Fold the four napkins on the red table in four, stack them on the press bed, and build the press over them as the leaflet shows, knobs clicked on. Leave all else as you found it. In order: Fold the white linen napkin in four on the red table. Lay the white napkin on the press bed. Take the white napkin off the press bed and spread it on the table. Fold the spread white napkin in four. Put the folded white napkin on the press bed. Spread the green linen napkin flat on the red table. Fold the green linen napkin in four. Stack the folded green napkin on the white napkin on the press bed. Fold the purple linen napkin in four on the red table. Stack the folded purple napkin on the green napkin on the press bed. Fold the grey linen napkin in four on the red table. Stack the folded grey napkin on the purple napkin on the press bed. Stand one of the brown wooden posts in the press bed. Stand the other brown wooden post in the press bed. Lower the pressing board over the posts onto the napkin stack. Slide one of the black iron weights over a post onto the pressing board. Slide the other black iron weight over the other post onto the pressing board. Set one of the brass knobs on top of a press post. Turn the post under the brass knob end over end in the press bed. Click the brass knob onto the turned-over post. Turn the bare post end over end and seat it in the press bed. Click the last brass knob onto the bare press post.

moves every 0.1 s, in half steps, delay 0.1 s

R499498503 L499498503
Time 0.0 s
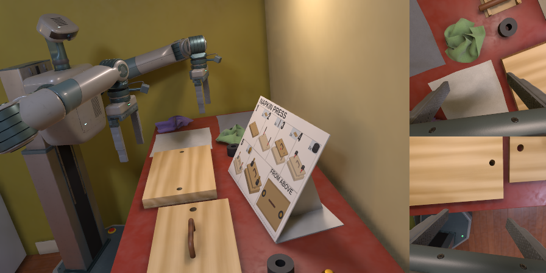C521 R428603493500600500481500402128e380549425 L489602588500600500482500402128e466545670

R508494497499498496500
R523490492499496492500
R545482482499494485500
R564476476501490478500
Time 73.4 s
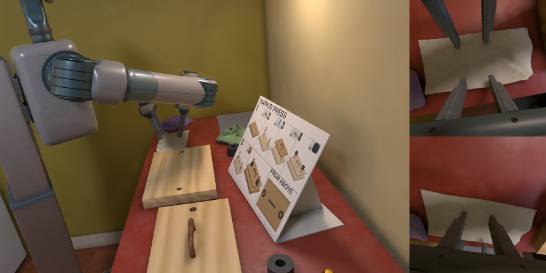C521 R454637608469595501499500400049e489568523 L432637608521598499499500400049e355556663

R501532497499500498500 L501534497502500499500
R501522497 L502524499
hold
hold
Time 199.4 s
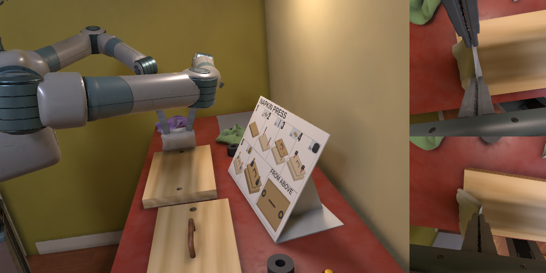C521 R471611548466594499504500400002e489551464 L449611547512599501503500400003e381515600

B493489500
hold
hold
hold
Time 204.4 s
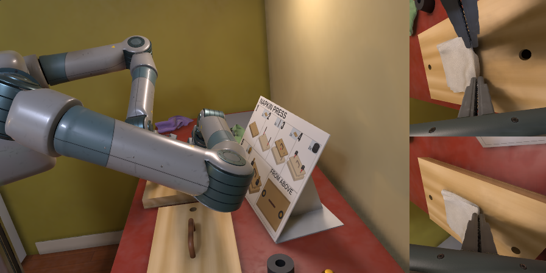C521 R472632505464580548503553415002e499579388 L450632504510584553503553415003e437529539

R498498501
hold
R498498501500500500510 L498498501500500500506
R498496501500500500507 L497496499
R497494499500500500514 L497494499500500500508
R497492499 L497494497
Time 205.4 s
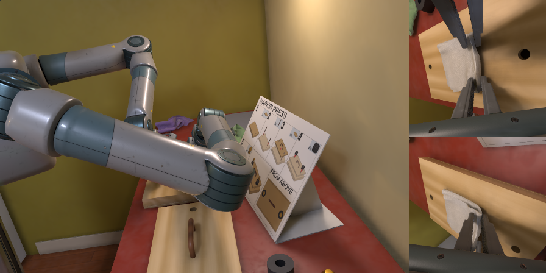C521 R472631505464580548503553415016e499579388 L450631504510584553503553415016e437529539

R497498491 L497500492497500499500
R496500482496500499500 L499502484495500498500e501500497
R497502472493500498500 L499504473493500498500e502504495
R496502465491500499500 L499502466491500499500e502504495
R497502467489500499500 L500502468489500499500e500506500
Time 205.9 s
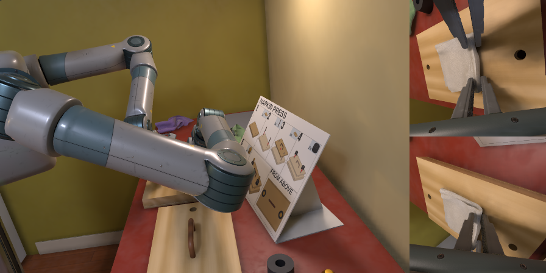C521 R472632502464581547503551414016e499578385 L450632501511585551503551414016e438529538

R499500473487500500503 L499500473487500500503e498506505
R499498484487500500500 L499500484487500500500e493502517
R499494490489500498505 L497494491489500498503
R496488495489500498500 L498488494489500498500
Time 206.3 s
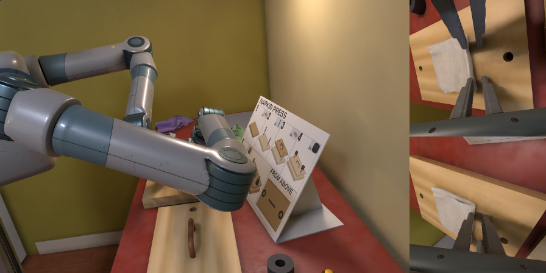C521 R472632497464584541503545411023e500576385 L450632497510589545503545411022e437529539

R497480497489498499503 L499480496489500499504
R497472497489498499500 L497472499489500499500
R497468497489500499503 L497468499489500499500
R497462499491500499500 L497464499491500499500
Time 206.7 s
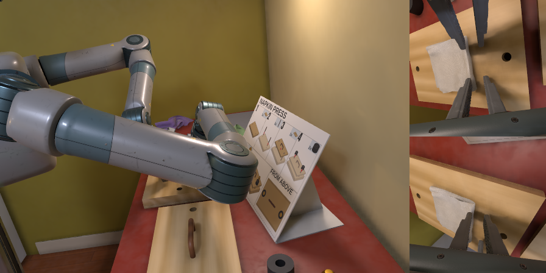C521 R472629497464586536504540408029e502573389 L450629496511591540504540408026e435527544

R497462497491500499500 L497464497491500499504
R497466499494500500500 L497466497494500500500
R497474499494500500500 L497472499494500500500
R496484499
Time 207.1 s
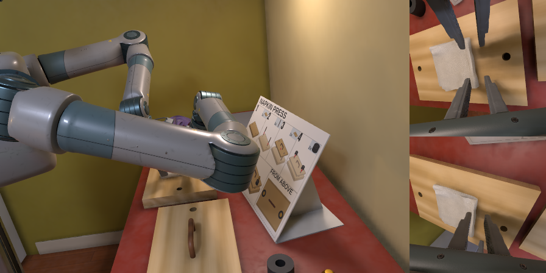C521 R472623496465588532504536407029e503570391 L450623496511593535504535406030e433523547

hold
hold
hold
R501484497499496496505 L498484511496496501504
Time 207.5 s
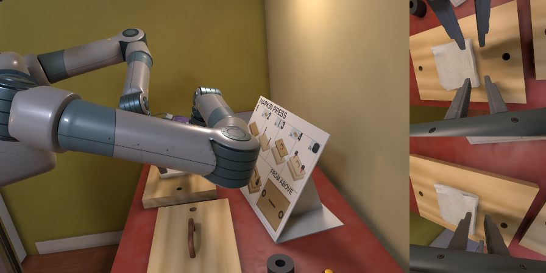C521 R472622496465588531504534406029e504569392 L450622496511593534504534406030e433523548

R504470494495492491512 L498470524490494501511
R510450492490486484500 L498450543484490501500
R511440490487482479508 L498438556479490501507
R518436490486478477500 L497436560475488502500e422464605
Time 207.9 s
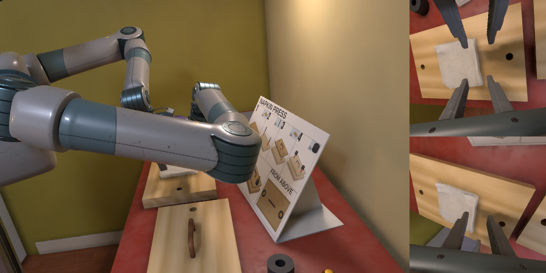C521 R473617495468591527510531406049e506564395 L451617500509595529507528404048e426518559

R519438489486478477503 L499440559475488502504e418468600
R522446490487474479500 L501450559478488503500
R523454492490472482503 L502460556484490501503
R524458496492468484500 L503468558488494502500
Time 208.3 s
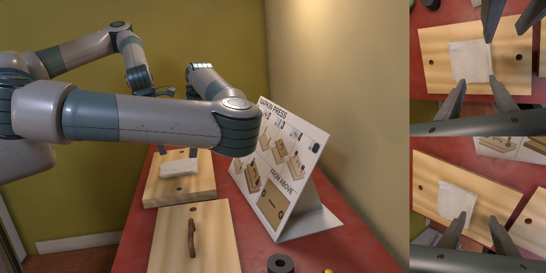C521 R477608494477596516526522406055e508554401 L451608510507598516513515402055e413514574

R525460498495466485503 L504472556491496503503
R527462499497464486500 L504472556492496503500
R530462500497464486503 L506474555492496503503
R532464500497464486500 L506476553492496503500
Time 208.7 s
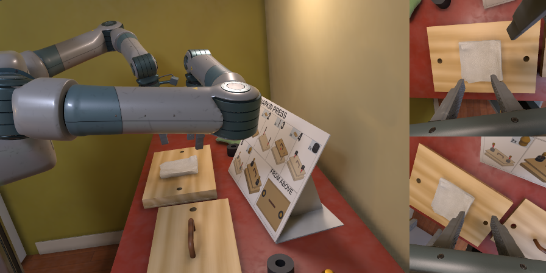C521 R481601493483598509546516413061e509548406 L452603519505599511516510402061e404513582

R532468502497466486503 L507478552492496503503
R537470502497466486500 L507480551493496504500
R537474502497466486503 L509482550495496504500
R539476503497464486500 L510486547494496502500
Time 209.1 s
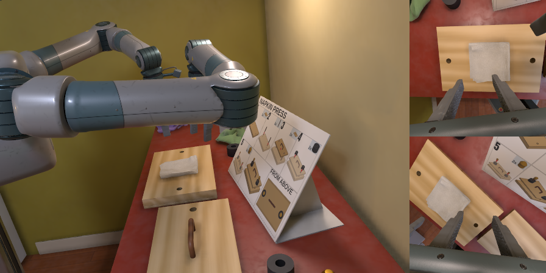C521 R487596494489599505563511423067e509544409 L453600528502600506518506402064e397513587

R540480505495464487500 L511488545494496502505
R541484507495466487500 L509490539492496503500
R539488508498470488503 L508492535494496502500
R532492506499476490500 L508496529494496502500e486502509
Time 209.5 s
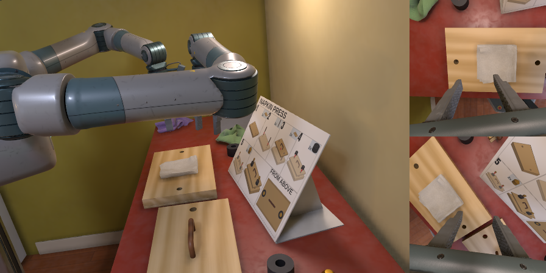C521 R494593495496600501578504438070e509540412 L455598535501600502520502402069e393514590

R525496504499482492500 L505496520
L504496511
hold
R500498500499498498500
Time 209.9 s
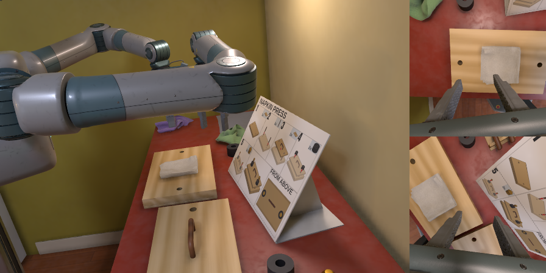C521 R498593496500600500584500446070e509539413 L457598539500600500521500402069e392513591

hold
hold
hold
hold
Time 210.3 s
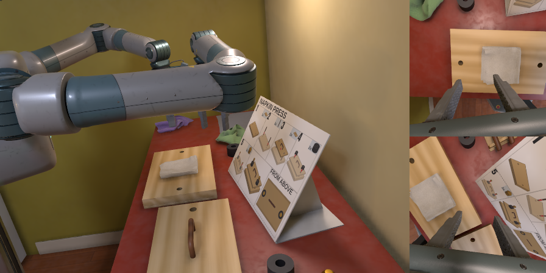C521 R498593496500600500584500446070e509539413 L457598539500600501521501402069e392513591

hold
R499496496 L499498496
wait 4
B502502500
B508510500
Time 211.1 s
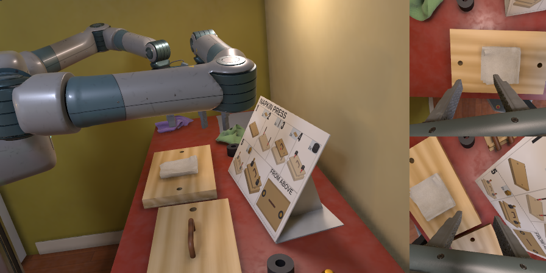C521 R499592495500600500584500446070e509539413 L457597539500600501521501402069e392513591

L498500501 B517520500
B526530500
B533539501
B537545501
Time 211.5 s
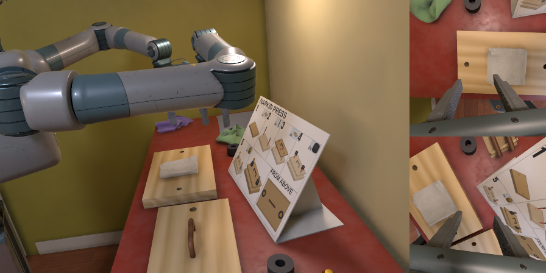C521 R500592507500600500584500446070e511539429 L458597550500600501521501402069e393514606

B540548501
B540548501
L496494495500500500500 B539546501
B535541500
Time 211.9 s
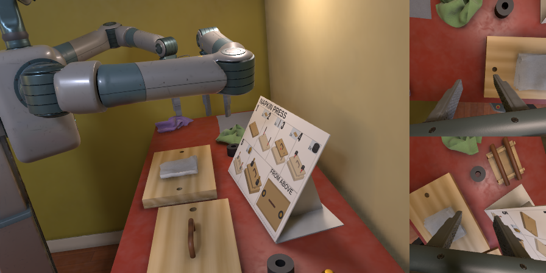C521 R503593535500600500584500446070e514539455 L461598578500600500522500402069e396513633

B529534500
B521525501
B513515501
L499496490
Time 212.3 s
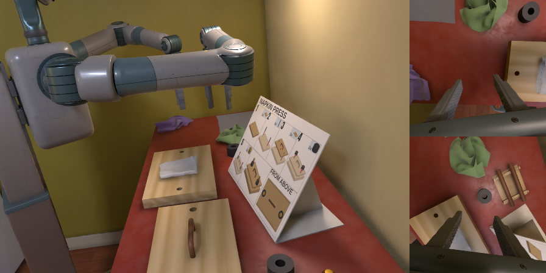C521 R505593553500600499584500446070e516539470 L463598596500600500522500402069e398513648

hold
hold
hold
hold
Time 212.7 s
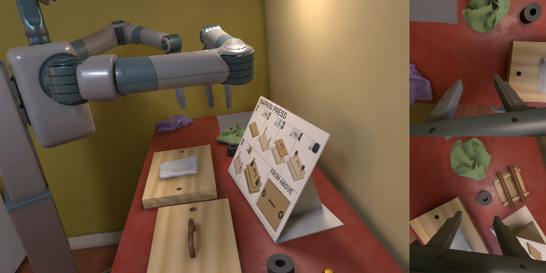C521 R505592552500600500584500446070e516539470 L463597595500600501522501402069e398513647

hold
hold
L497496497
hold
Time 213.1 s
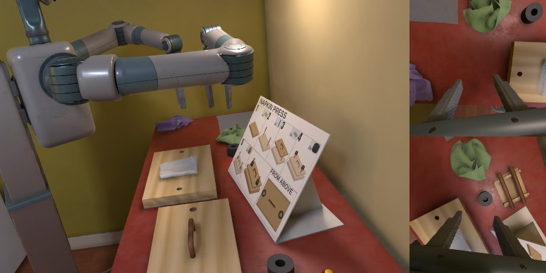C521 R505593553500600500584500446070e516539470 L463598596500600500522500402069e398513648

hold
hold
hold
hold
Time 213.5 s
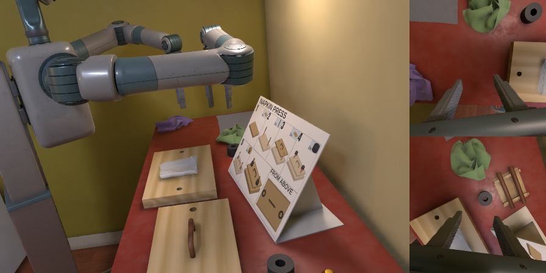C521 R505592553500600500584500446070e516539470 L463598596500600500522500402069e398513648

hold
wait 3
R496496493502500499503 L511498496500494500500
R490496484505498496506 L526500495500486500495
R487494475507496496500 L544500491500476500500
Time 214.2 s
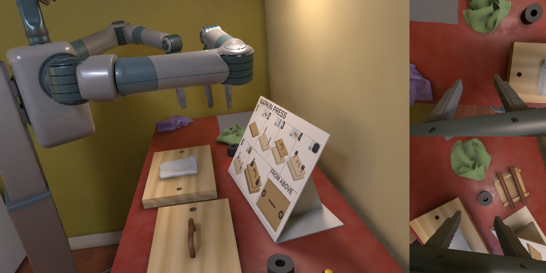C521 R505592552501600501584500447076e516539469 L465598596500600500525500403065e399513647

R483492470511496494504 L557502489500468500495
R482490466511496494500 L564504489500462500500
R482492466513496494504 L568508487499460498497
R480492467513494494500 L566510488501460497500
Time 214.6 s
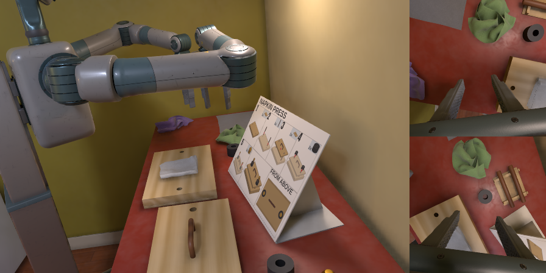C521 R502591547504600507586500449084e517539461 L475599594499600500543500410057e407515642

R481492470513494494503 L563512487501462497496
R480492473511494494500 L563512487501462497500
R480494473511496494504 L561514487499462498497e550512460
R481496475511494494500 L561514487499460498500
